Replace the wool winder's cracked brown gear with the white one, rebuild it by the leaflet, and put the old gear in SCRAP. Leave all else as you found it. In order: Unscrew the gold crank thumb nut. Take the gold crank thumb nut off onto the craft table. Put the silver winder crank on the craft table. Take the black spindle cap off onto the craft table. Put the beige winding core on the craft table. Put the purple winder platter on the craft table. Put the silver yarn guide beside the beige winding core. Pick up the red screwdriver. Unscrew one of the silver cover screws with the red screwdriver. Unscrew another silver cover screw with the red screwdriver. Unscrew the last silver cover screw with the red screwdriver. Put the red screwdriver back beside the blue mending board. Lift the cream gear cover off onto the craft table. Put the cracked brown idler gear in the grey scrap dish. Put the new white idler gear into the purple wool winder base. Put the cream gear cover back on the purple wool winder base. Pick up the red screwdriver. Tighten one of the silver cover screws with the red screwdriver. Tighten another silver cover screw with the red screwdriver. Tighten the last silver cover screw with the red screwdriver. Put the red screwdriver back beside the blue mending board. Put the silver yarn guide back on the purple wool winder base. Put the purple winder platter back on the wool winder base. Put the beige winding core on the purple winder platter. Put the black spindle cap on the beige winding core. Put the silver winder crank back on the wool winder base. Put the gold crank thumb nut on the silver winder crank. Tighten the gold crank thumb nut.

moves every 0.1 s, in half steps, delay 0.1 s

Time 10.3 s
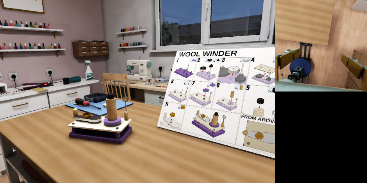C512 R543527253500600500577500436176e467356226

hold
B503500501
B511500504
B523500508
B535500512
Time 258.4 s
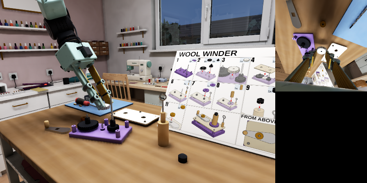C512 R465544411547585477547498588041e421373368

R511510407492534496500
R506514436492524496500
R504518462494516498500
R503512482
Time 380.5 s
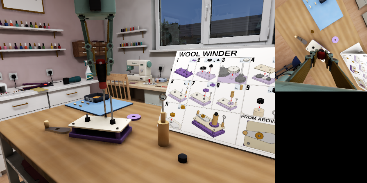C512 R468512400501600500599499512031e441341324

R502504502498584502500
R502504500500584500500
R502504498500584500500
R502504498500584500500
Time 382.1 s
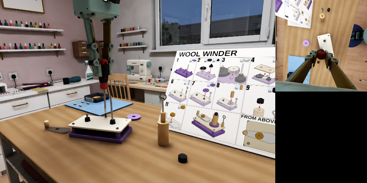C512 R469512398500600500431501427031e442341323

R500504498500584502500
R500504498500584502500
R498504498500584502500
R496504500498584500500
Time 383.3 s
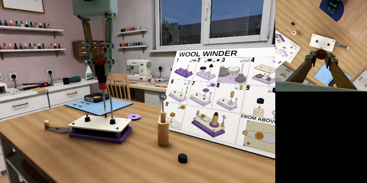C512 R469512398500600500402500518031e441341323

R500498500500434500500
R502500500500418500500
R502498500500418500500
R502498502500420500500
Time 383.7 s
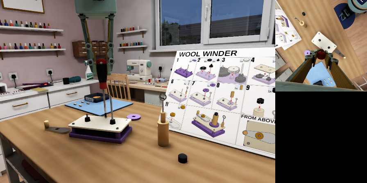C512 R469512398500600500404500471031e441341323

R502500502500418500500
R502500502500418500500
R500500502500418500500
R500500502500418500500
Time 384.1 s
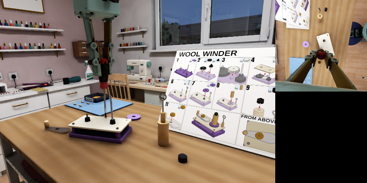C512 R470512399500600500438500422031e442341323

R500500502500418500500
R500500502500418500500
R500500502500418500500
R500500502500418500500
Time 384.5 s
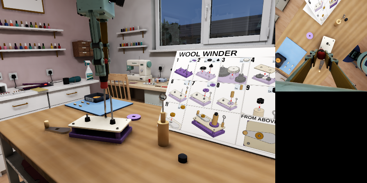C512 R469512399500600500494500400031e442341323

R498500502500418500500
R498500502500418500500
R498500502500418500500
R498498500500418500500
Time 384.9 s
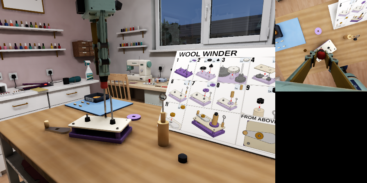C512 R469512399500600500552500415031e441341323

R498500500500418500500
R498500500500418500500
R498500502500418500500
R498500500498418500500
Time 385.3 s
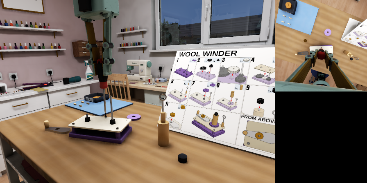C512 R469512400500600500592500460031e441341323

R498500500500418500500
R498500500500418500500
R498498498500418500500
R498500498500418500500
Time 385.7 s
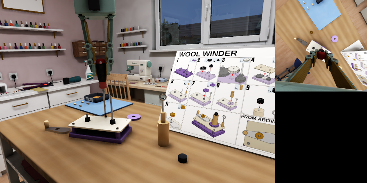C512 R468512400500600500598500520031e441341324

R500500498500418500500
R500500498500418500500
R498498498500418500500
R498498498500418500500
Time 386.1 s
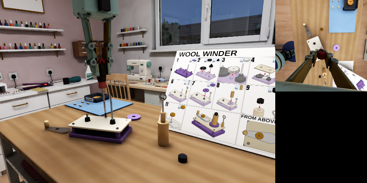C512 R468512399500600500569500572031e441341323

R500500498500418500500
R500502498500428500500
R500504498500458500500
R500506500500496500500
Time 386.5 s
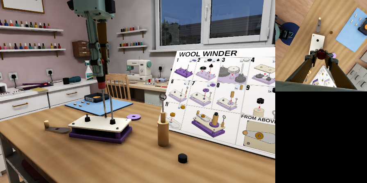C512 R468512399500600500521500598031e441341323

R500504502500538500500
R500504502500570500500
R500504502500582500500
R502504502500584502500
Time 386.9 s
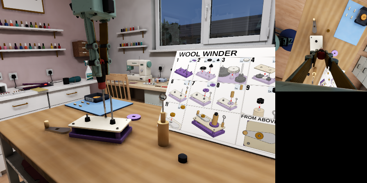C512 R468512399500600500551500586031e441341324

R502504502500584502500
R500504500500584500500
R500504500500584500500
R502504500500584500500
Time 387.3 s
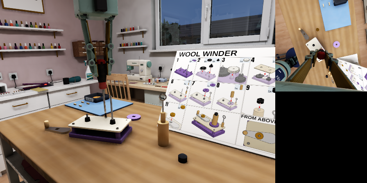C512 R468512399500600500591499542031e441341324

R504504502500584502500
R502504502500584500500
R502504500500586500500
R502504500500586500500
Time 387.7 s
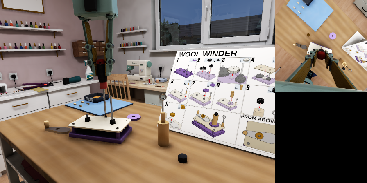C512 R469512400500600500598500482031e441341324

R502504500500584500500
R502504500500584500500
R502504498500584500500
R502504498500584502500
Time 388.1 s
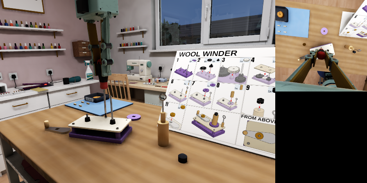C512 R469512400501600500570500429031e441341324

R502504498500584502500
R500504498498584500500
R500504498500584500500
R500504498500584500500
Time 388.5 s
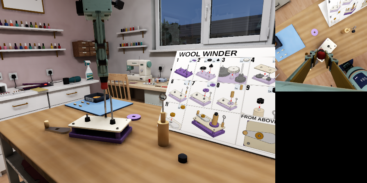C512 R469512399501600500517500401031e442341324

R502504498500584502500
R502504498500584502500
R500504498500584502500
R498504498500586500500
